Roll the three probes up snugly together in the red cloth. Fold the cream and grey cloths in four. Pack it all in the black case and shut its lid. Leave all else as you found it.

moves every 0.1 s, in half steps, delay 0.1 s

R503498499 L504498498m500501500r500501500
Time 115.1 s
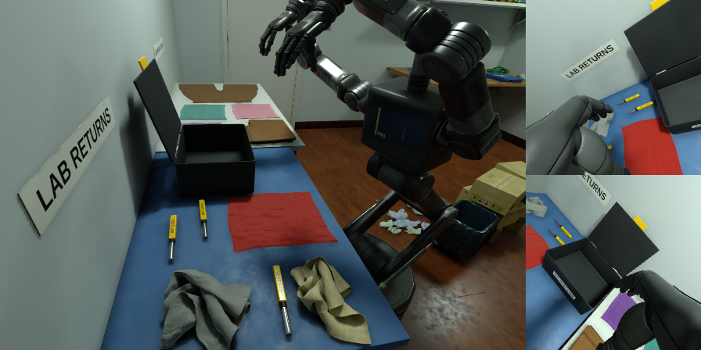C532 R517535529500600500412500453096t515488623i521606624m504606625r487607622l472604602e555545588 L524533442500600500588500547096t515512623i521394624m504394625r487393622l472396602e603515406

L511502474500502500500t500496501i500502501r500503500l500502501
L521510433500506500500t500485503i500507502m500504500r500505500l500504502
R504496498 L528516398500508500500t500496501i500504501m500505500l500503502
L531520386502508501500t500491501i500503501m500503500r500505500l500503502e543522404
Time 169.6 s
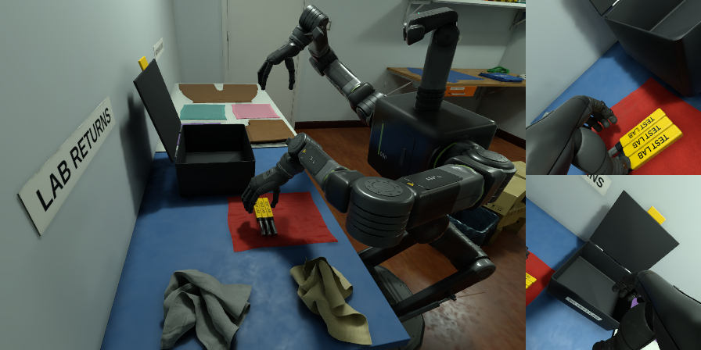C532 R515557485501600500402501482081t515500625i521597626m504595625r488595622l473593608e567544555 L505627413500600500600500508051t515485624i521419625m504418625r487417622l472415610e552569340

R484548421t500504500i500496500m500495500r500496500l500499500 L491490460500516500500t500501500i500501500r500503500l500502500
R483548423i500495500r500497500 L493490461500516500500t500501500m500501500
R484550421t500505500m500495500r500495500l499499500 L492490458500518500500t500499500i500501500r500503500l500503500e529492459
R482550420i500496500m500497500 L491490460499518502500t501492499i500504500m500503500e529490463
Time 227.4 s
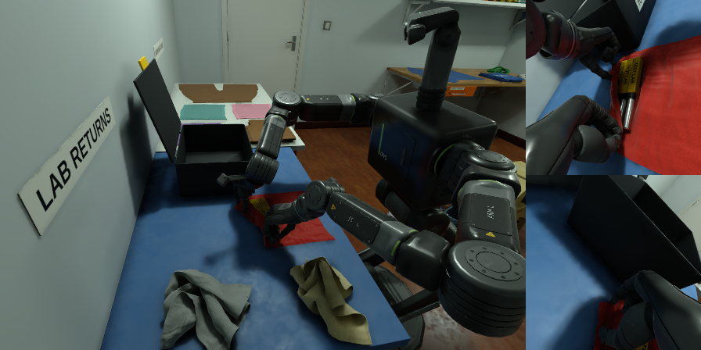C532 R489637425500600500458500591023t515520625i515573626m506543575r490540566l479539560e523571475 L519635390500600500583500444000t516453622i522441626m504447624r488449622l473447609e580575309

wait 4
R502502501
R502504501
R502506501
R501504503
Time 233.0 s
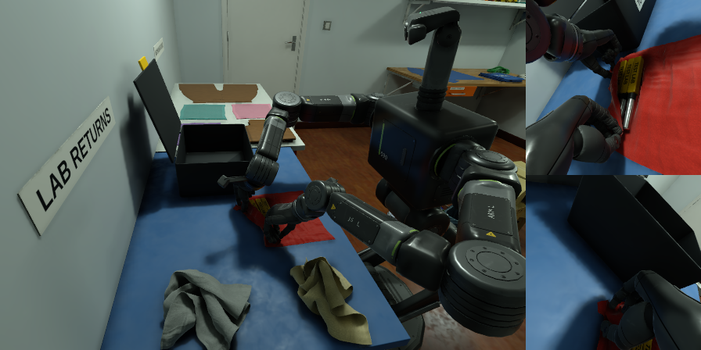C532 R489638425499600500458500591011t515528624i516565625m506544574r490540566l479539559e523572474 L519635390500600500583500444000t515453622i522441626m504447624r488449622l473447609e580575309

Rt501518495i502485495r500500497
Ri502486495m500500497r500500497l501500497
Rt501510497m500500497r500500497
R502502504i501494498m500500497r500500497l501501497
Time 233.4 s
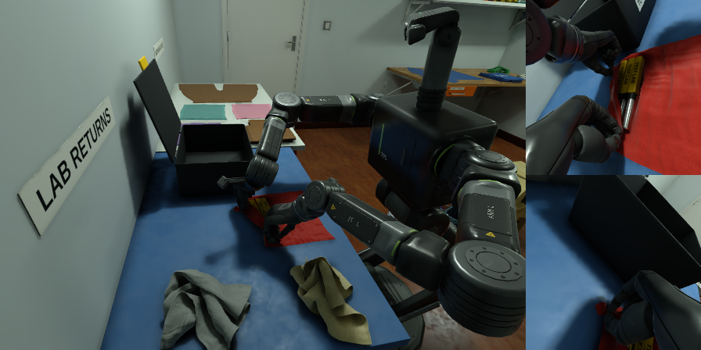C532 R489639425500600500458500591000t515539621i517554622m506544571r490540563l479539557e523572474 L519635390500600500583500444000t515453622i522441626m504447624r488449622l473447609e580575309

Ri501493498m500500497r500500497
R502504504t501507498i501494498m500500497r500500497l500500498
Rt500504499i500497499m500500497r500501497l500500498
Rt500502500i500499500m500500497l500500498
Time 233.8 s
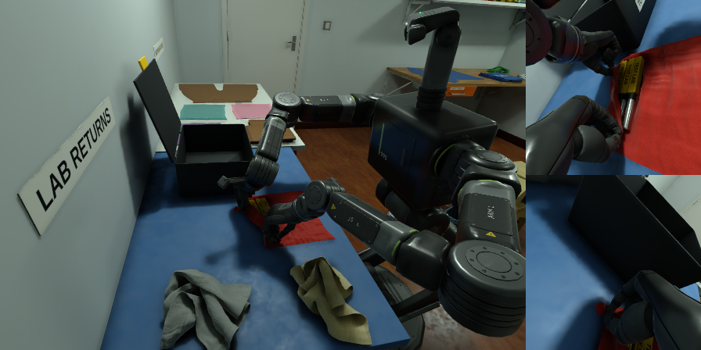C532 R489639425500600500458500591000t515540622i517554623m506544567r490540560l479540554e523572474 L519635390500600500583500444000t515453622i522441626m504447624r488449622l473447609e580575309

Rt500500501i499501501m500500497l500501498
R501506503t500498501i499502501m500501499r499502499l500501500
Rt500497501i500503501m500500501r499501501l500501501
Rm500500503r500500502l500500502
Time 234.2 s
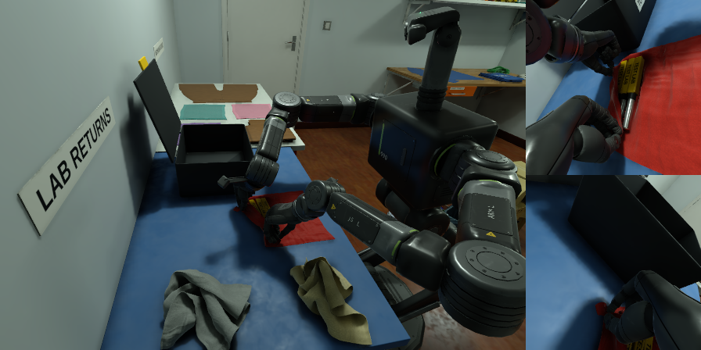C532 R489639425500600500458500591000t515540622i516555624m506544564r490542557l479541552e523572474 L519635390500600500583500444000t515453622i522441626m504447624r488449622l473447609e580575309

R502506504t500497501i499503501m500499504r500499503l500499503
Rt500496501i499503501m500500504r500499503
Ri499504502m500500503r500500503l501499503
Rt500496502m500500502r500500502
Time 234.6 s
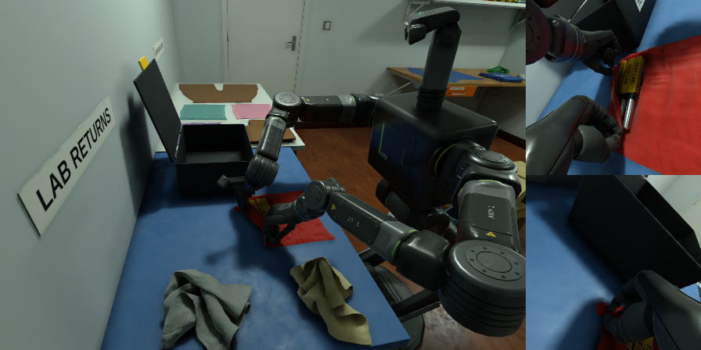C532 R489639425500600500458500591000t515539622i516556624m506544569r490541561l478540555e523572474 L519635390500600500583500444000t515453622i522441626m504447624r488449622l473447609e580575309

R502504504t500496502m500500502r500500502
Rt500498501i500502501m500500504r500499504l500500503
R501504503t500504499i500496499m500500502r500500501l500500501
R502502501t501508497i501492497m500500497r500500497l500501498
Rt501509497i501492497m500500497r500500497l501500497
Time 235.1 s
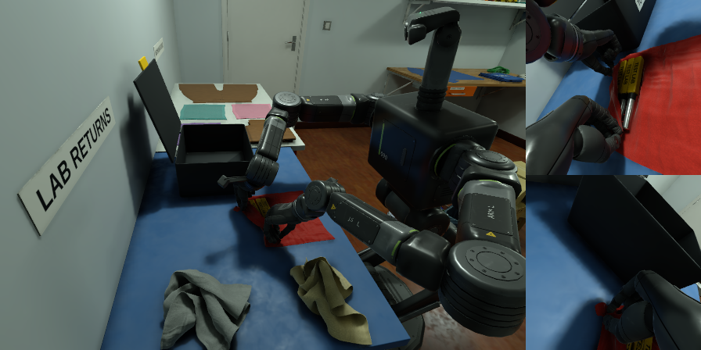C532 R489638425500600500458500591000t515538623i516556624m506544573r490540565l479539559e523572475 L519635390500600500583500444000t515453622i522441626m504447624r488449622l473447609e580575309

Rt502512496i502490496m500500497r500500497l501501498
R502502504t502513496i502489496m500500497r500500497l501501498
Rl500500498
Ri502488495m500500497r500501497l500500498
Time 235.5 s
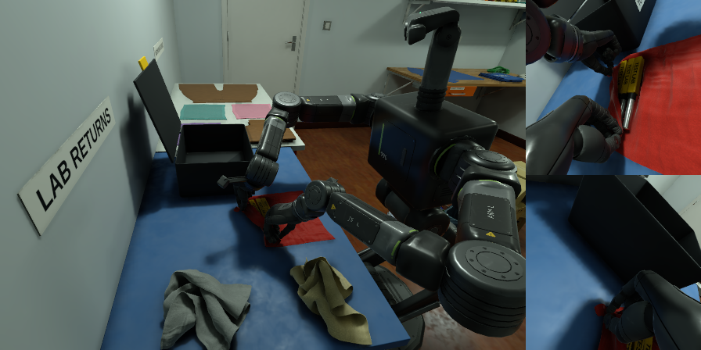C532 R489638425500600500458500591000t515539623i517554624m506544569r490541561l479540555e523572474 L519635390500600500583500444000t515453622i522441626m504447624r488449622l473447609e580575309

Rt501514495m500500497r500501497l500500498
Ri502487495m500500497l500501498
Rr500501498l500501498
Rm500501498
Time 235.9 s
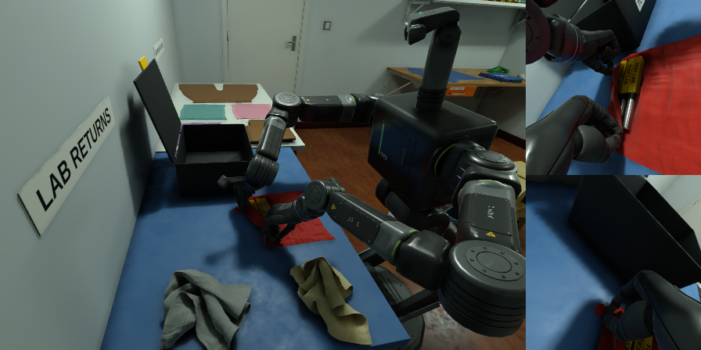C532 R489638425500600500458500591000t515540623i517553624m506544564r490541557l478541552e523572474 L519635390500600500583500444000t515453622i522441626m504447624r488449622l473447609e580575309

Rr499501499l500501499
Rr499501499
Rt502515495
R501498503
R503494502
R503490502i503486494
R505484503
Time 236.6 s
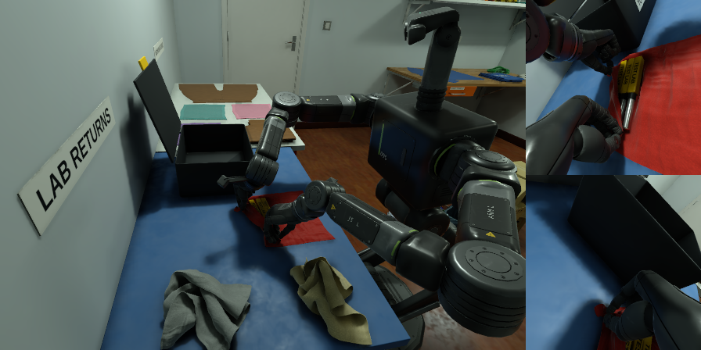C532 R489638425500600500458500591000t515540624i517554625m506545563r490543556l478542551e523572474 L519635390500600500583500444000t515453622i522441626m504447624r488449622l473447609e580575309

R505480503i502486494
R505480503t501515494
R503482502
R503488502
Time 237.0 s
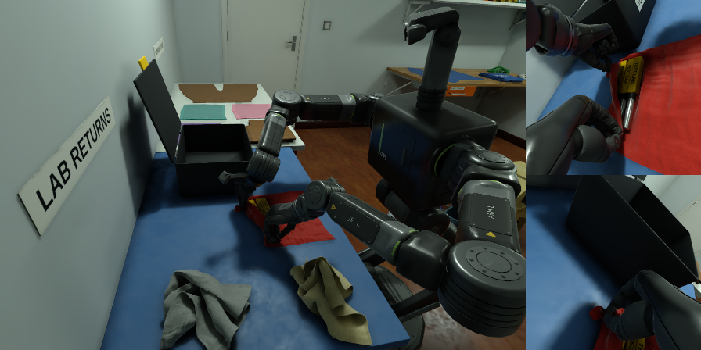C532 R490635425500600500458500591000t515540624i517554625m506545563r490543556l478542551e523571475 L519635390500600500583500444000t515453622i522441626m504447624r488449622l473447609e580575309

hold
hold
R501498503
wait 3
R507488509e500484504 L499494502
R511478513e500466507 L496490502
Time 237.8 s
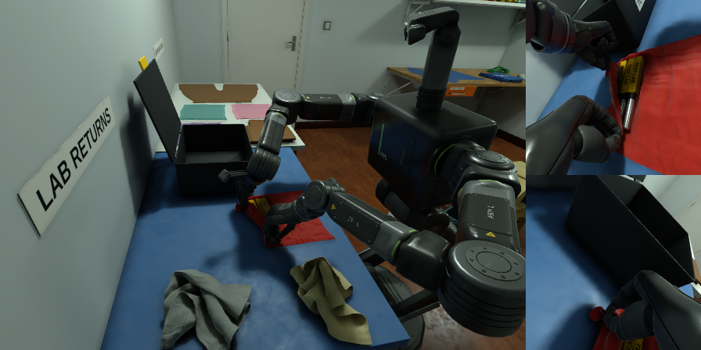C532 R490634425500600500458500591000t515540624i517554625m506545563r490543556l478542551e523570475 L519635390500600500583500444000t515453622i522441626m504447624r488449622l473447609e580575309

R514472515e502462513 L496486502
R516474516 L498486503
R518480517 L496488502
R522484518500504500500e500484516 L495488504
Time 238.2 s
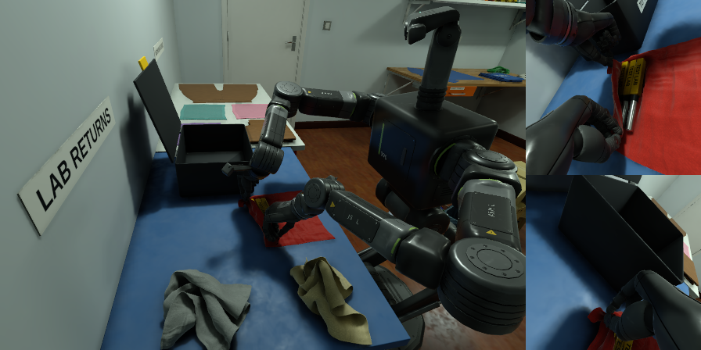C532 R492630427500600500458500591000t515540624i517554625m506545563r490543556l478542551e523564478 L519634390500600500583500444000t515453622i522441626m504447624r488449622l473447609e579574310

R524488519e500480512 L495488504
R525490517501506498500e503474511 L495488504
R525498517501506498500e503478507 L498492503
R524504514500506500500e502484504 L500494504
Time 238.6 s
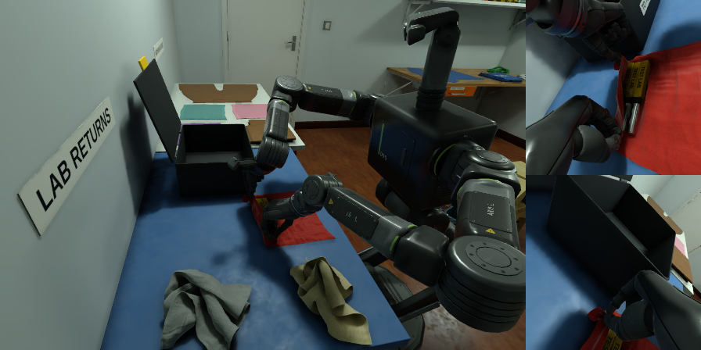C532 R496628431500600500460499592000t515540624i517554625m506545563r490543556l478542551e523560481 L517632390500600500583500444000t515453622i522441626m504447624r488449622l473447609e579573310

R526508515500504500500e501490505
R524508514498504499500e500494507 L501498505
R521510512e500498504 L502502504
R517514510500502500500e500502504 L504504505
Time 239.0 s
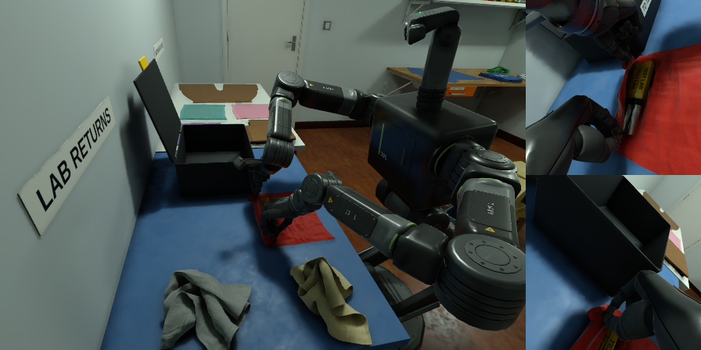C532 R501629433500600500463500593000t515540624i517554625m506545563r490543556l478542551e524557482 L517631391500600500583500444000t515453622i522441626m504447624r488449622l473447609e578573310

R515514509 L503506502
R514514508 L503504502
R510510506 L503504502
hold
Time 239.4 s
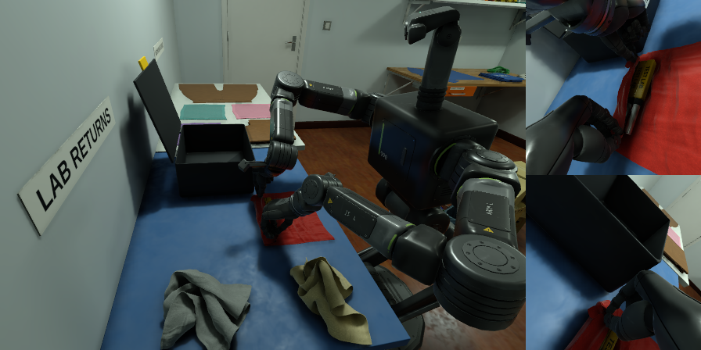C532 R504632435500600500464500593000t515540624i517554625m506545563r490543556l478542551e523558483 L517632391500600500583500444000t515453622i522441626m504447624r488449622l473447609e578573310

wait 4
L502496504
hold
hold
hold
R504502505 L506506501
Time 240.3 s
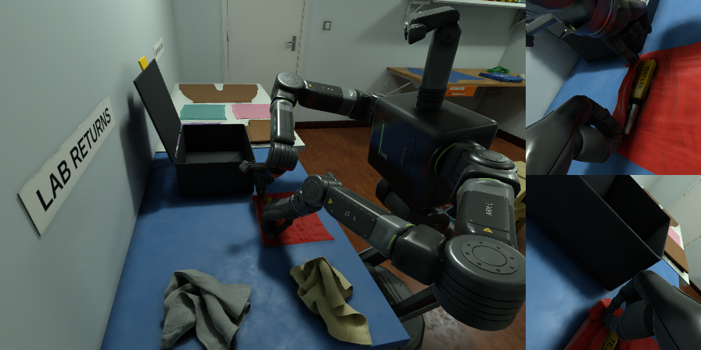C532 R504633435500600500464500593000t515540624i517554625m506545563r490543556l478542551e523558483 L518632391500600500583500444000t515453622i522441626m504447624r488449622l473447609e578574310

R505506508 L509512501
R507506509t501510496i501490496m500500502r500499502l500499501 L509512501t501496498i499509497m501500500r500499500l500498500
Rt501501499i500499499m500499504r500498507l501498505 Lt500505501i499504498m500497501r500495500l499495500
Rt500494501i499507501m500497508r500498506l501497506 Lt500512502i499499499m500493501r500492500l499492500
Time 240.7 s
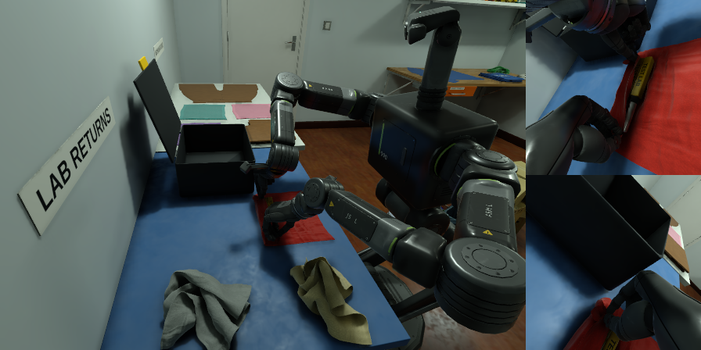C532 R505633436500600500464500593000t515540624i516553624m506545564r490542557l478541552e523559484 L519634391500600500583500444000t515453622i522441626m504447624r488448622l473446609e578575310

R501500505t500493501i499508501m500499509l501498506 L502498501t500513503r500493500l500494500
Rt500492501i499507501r500500502 Lm500496501l500495500
Rt500492501r500500502 Lt500505501i500497501m500497501r500496500l500496500
Rt499490501i499503500r500500502l500500502 Lt500503500i500497500m500497500r500496500l500496500
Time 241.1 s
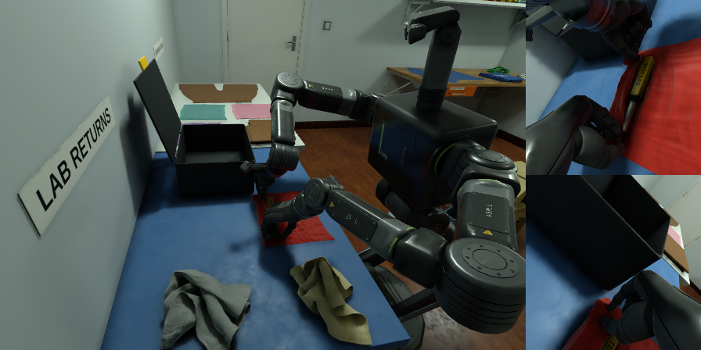C532 R505633436500600500464500593003t515535624i516561625m507543573r490540563l479539558e523559484 L519635391500600500583500444011t515466624i521440625m504440625r488440622l472438609e579575310

Rt499491501m500500501r500500502 L502498501
Rt500492501r500500502
Rt500492500i500503500 Lt500503500i500497500m500497500r500498500l500498500
R503500502t500492500i500504500 L503498502t500503500r500497500l500497500
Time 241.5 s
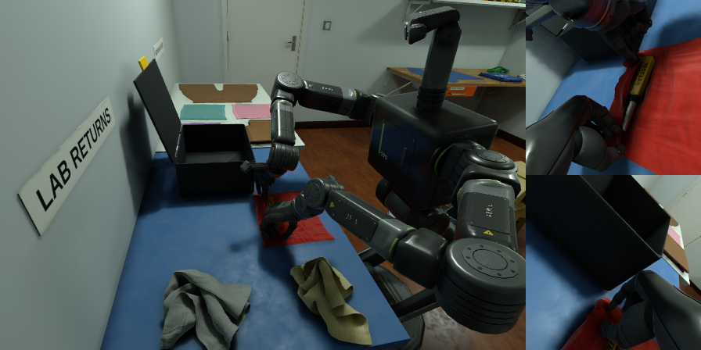C532 R505633436500600500464500593010t515528624i515563625m507543574r490540565l478539560e523559484 L519635391500600500583500444016t515468624i521438625m504438625r488437622l472435609e579575310

Rt500493500 Lr500498500
Lm500499500
R502498501i500502500 L503496499t500502500i500498500m500498500r500499500l500499500
R502488501500496500500 L508488498
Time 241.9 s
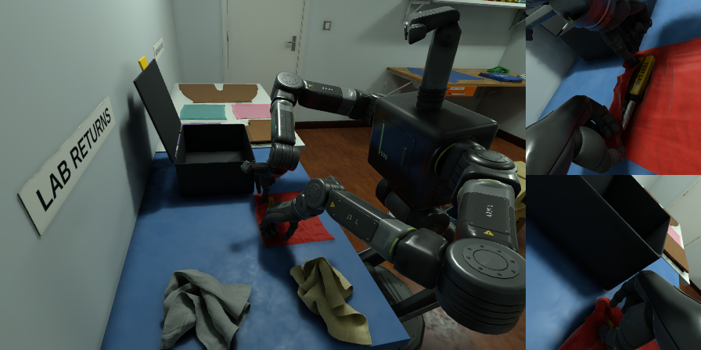C532 R505633436500600500464500593019t515522624i515567625m507543575r490540566l478539560e523559485 L519635391500600500583500444021t515471624i521436625m504435625r488434622l472432609e579575310

R504478498500490500500i500502500 L512478495t500502500i500497500m500498500r500498500l500498500
R505470499500488500500t500501500 L517472494
R507468497500486500500t500501500i500503500 L518472492t500502500m500498500r500498500l500498500
R503464495500478500500 L517468491
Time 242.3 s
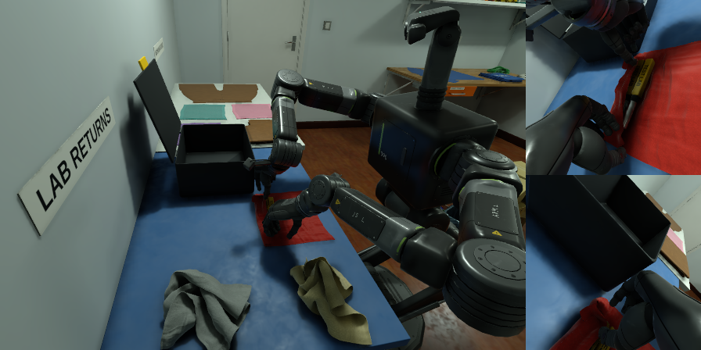C532 R506630436500600500459500591021t515520624i515569625m507543575r490540566l478539560e524557485 L521631390500600500583500444026t515473624i521433625m504433625r487432622l472430609e581573309

R503462490500468500500t500499500i500504500e509458508 L512460491t500502500i500498500m500498500r500498500l500498500
R502460489500462500500i500504500e512452507 L508454491
R502462492500464500500 L510456492
R502474497500476500500t500499500 L508468495
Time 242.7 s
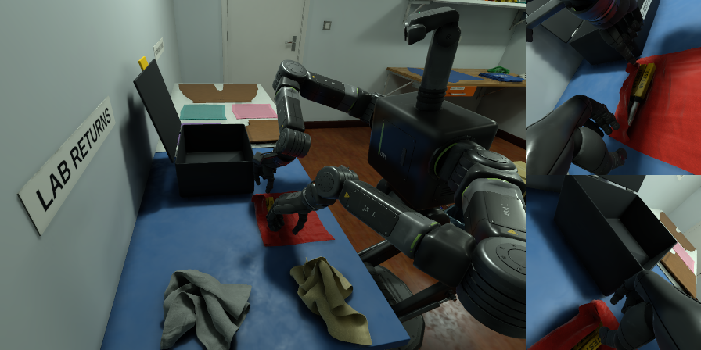C532 R506623434500600501440500580023t515520624i515574625m507543575r490540566l478539560e525550486 L523623388500600500583500444030t515475624i521431625m504431625r487430622l472428609e584570307

hold
hold
hold
hold
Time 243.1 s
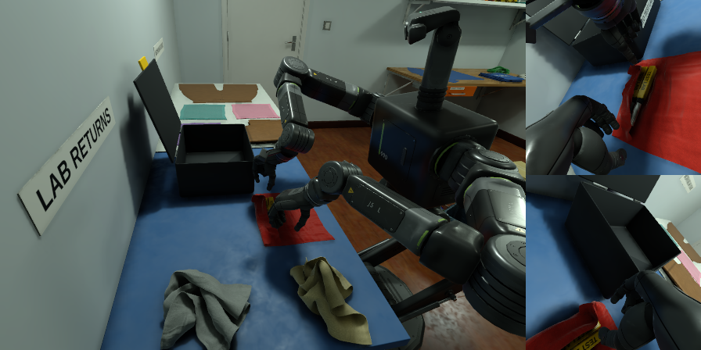C532 R506621433500600501435500576024t515520624i515575625m507543575r490540566l478539560e526547488 L524621387500600500583500444030t514475624i521431625m504431625r487430622l472428609e585569306

R514486520499486502500 L489494510498490499500t501503500i500498500m500498500r500497500l500497500
R523476539499470502500 L478490517498480496500i500497500m500497500
R529468552497462501500 L470486524498474496500t500505500i500496500m500495500r500496500l500496500
R528472554498462499500 L470488527498476496500t500503500m500497500
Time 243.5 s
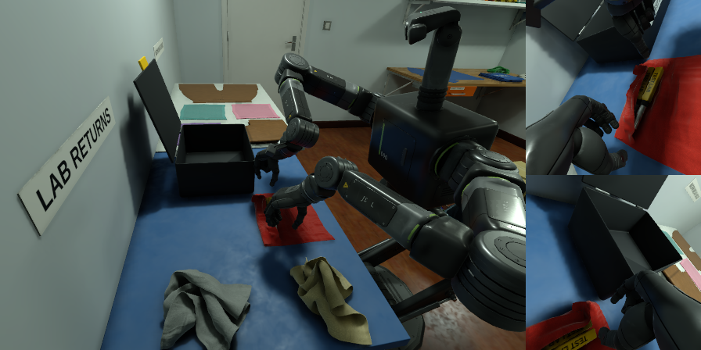C532 R509618438499600500426499567024t515520624i515575625m507543575r490540566l478539560e527545493 L521620389502600500587498451035t515478624i521428625m504428625r487427622l472426609e582568308

R520480552500462500500 L472492532498476496500t500503500i500497500m500498500r500497500l500497500e450484538
R513490549500462500500 L475498539498478496500t500502500m500498500
R507496551500464500500 L477500542498478496500t500502500
R507496551500464500500e531502586 L478502545498478496500t500502500i500498500m500498500r500499500l500498500
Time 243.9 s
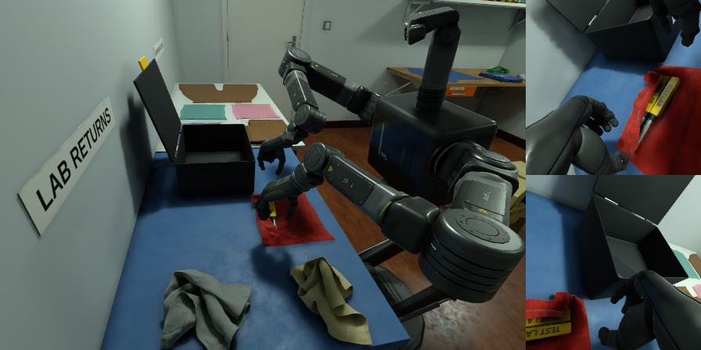C532 R512615448500600499411500546025t515520624i515575625m507543575r490540566l478539560e531543509 L516619395505600499594495465042t515481624i521425625m504425625r487424622l472422609e573566315

R507496551500464500500e537502582 L480502546500478496500
R509496552500464500500 L480502546500478496500t500502500m500499500r500498500
R507496551500464500500 L479502543500478496500
R508496549500464500500 L479500543498478496500i500499500m500499500l501499500
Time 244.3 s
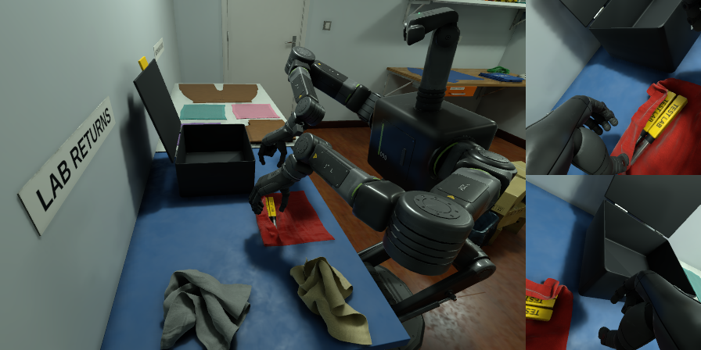C532 R513615458500600499403500523025t515520624i515575625m507543575r490540566l478539560e538544526 L511620404508600499598492480045t515483624i521423625m504423625r487423622l472421609e563565324

R508496549500464500500 L479502543498478496500
R508498549500464500500 L481502544499478497500t500501500i500498500m500498500r500499500l500498500
R506496548500464500500 L479502543499478497500m500499500e467494555
R506496548500464500500 L480500542500478496500t500502500m500499500r500498500e470492559
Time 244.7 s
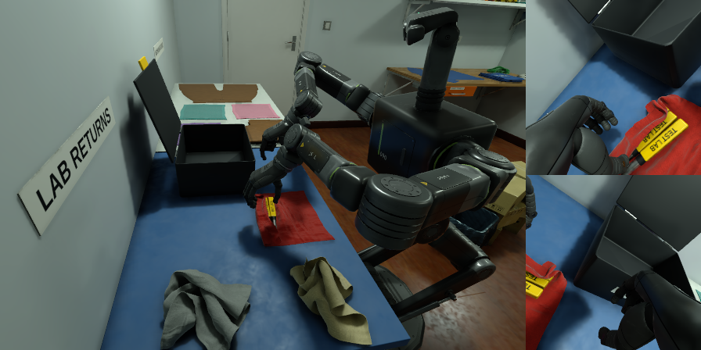C532 R514614467500600499400500498025t515520624i515575625m507543575r490540566l478539560e549549543 L507621413511599500599489495047t515484624i521422625m504422625r487422622l473419609e555565335

R508496549500462500500 L478500541500478496500m500499500
R509496547500462500500 L480502542499480497500
R508496542502462501500 L484512539498482499500
R507498535502462501500 L489518535500484500500
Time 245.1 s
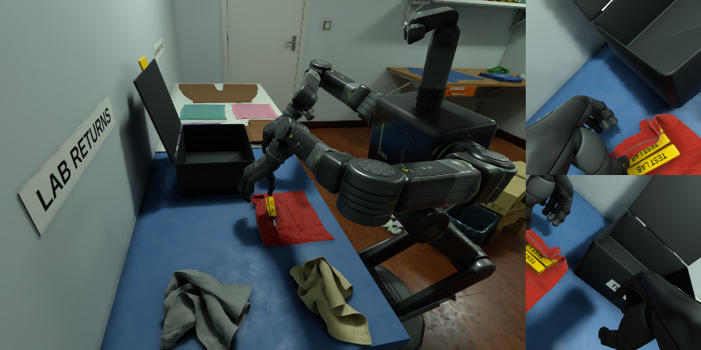C532 R516614477500600499404500474025t515520624i515575625m507543575r490540566l478539560e564558557 L503621421514599501599486509050t515485624i521421625m504421625r487420622l472419609e549564347

R508498533500462500500 L492524533500486500500
R508498530500464500500 L494524529500488500500
R505496519500476500500 L499524521
L502524508
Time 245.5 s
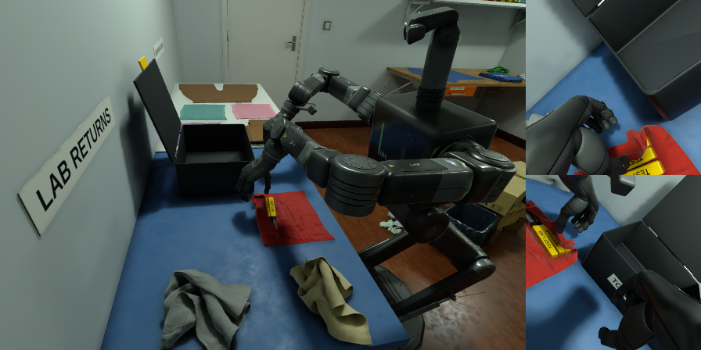C532 R517614483500600499413500451025t515520624i515575625m507543575r490540566l478539560e576566564 L501626428514599502597486518050t515486624i521421625m504421625r487420622l472419609e546567355

L504524498
L504524498
R503498499 L505516499
hold
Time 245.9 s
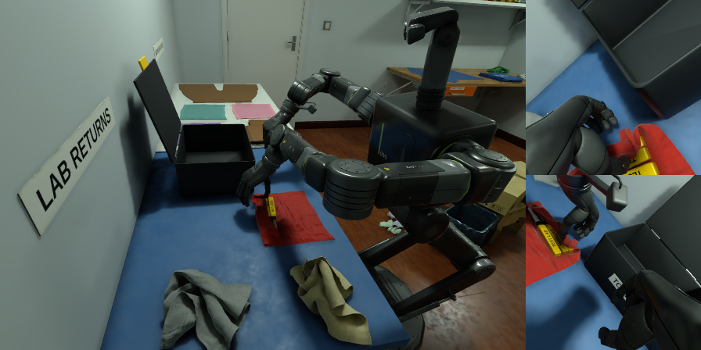C532 R517614484501600499414500449025t515520624i515575625m507543575r490540566l478539560e577567565 L501631428514599502597486518050t515486624i521421625m504421625r487420622l472419609e545570357

hold
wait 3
L501498498
R502496497 L500498496
hold
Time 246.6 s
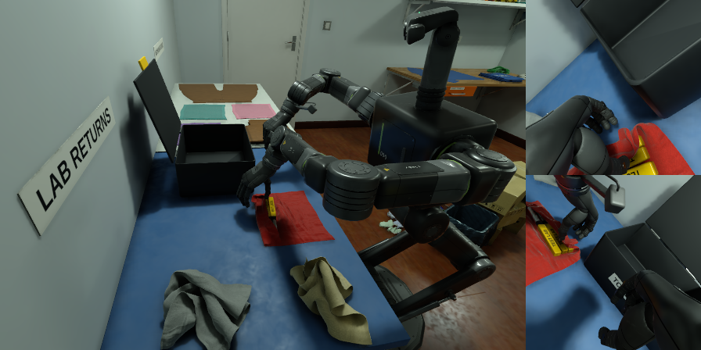C532 R517614484501600499414500449025t515520624i515575625m507543575r490540566l478539560e577567565 L501632428514599502597486518050t515486624i521421625m504421625r487420622l472419609e545570357

hold
hold
L510496499e500492500
L518496501e500492500
L524496503e500494500
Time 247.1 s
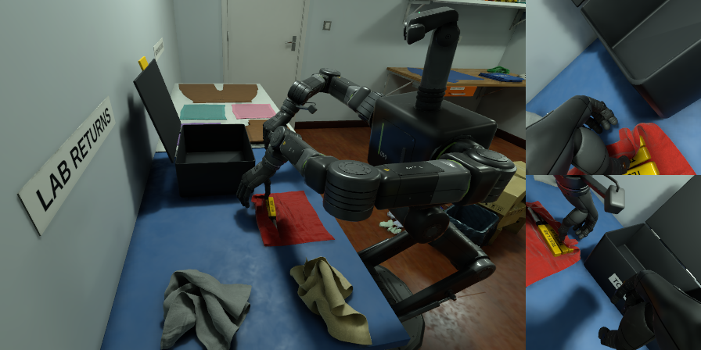C532 R517614484501600499414500449025t515520624i515575625m507543575r490540566l478539560e577567565 L501632428514599502597486518050t515486624i521421625m504421625r487420622l472419609e546570356

L526498504
L524498503
L522498502
L524498503
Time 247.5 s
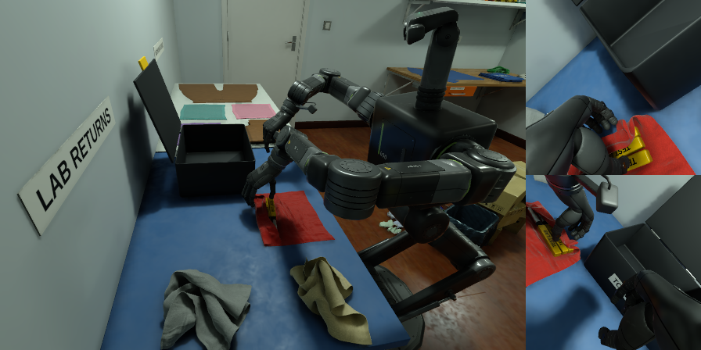C532 R517614484501600499414500449025t515520624i515575625m507543575r490540566l478539560e577567565 L506632429514599502597486518050t515486624i521421625m504421625r487420622l472419609e546569356

L524498503
L524498503
L524498503
L524498503
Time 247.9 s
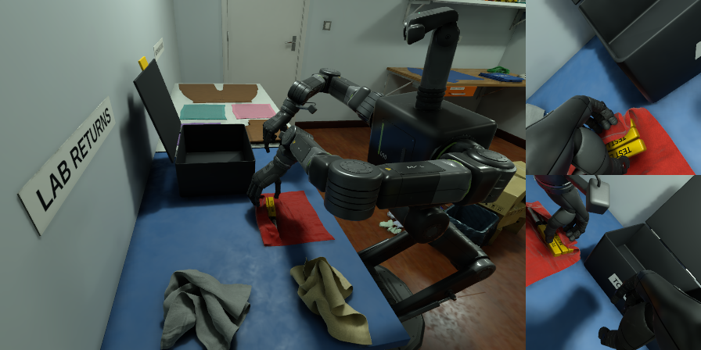C532 R517614484501600499414500449025t515520624i515575625m507543575r490540566l478539560e577567565 L510632429514599502597486518050t515486624i521421625m504421625r487420622l472419609e546569356

L523498504
L524498503
L524498503
L524498503
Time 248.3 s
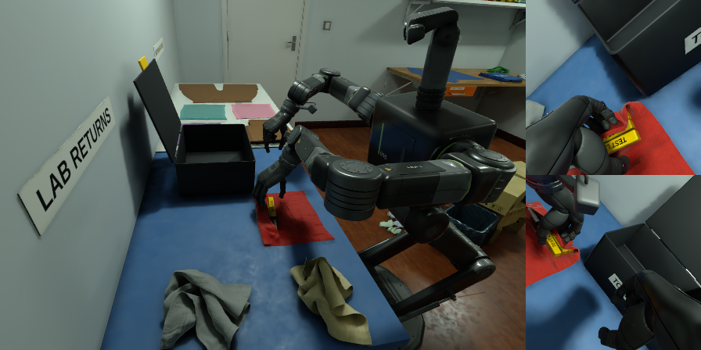C532 R517614484501600499414500449025t515520624i515575625m507543575r490540566l478539560e577567565 L514632430514599502597486518050t515486624i521421625m504421625r487420622l472419609e546570356

L524498503e500494504
L524498503
L522498502
L523498504
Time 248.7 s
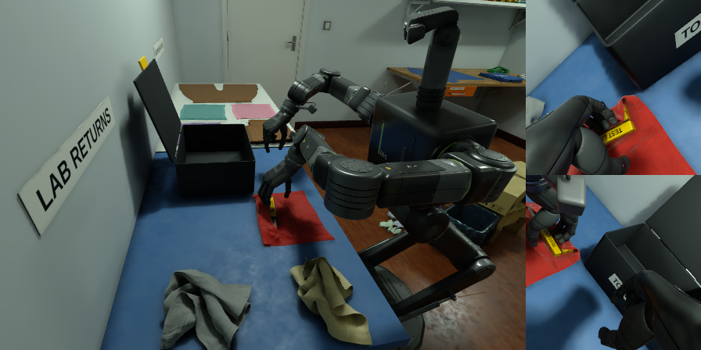C532 R517614484501600499414500449025t515520624i515575625m507543575r490540566l478539560e577566565 L518632431514599502597486518050t515486624i521421625m504421625r487420622l472419609e546569356

L521498503
L520500502
L518502501
L515504502
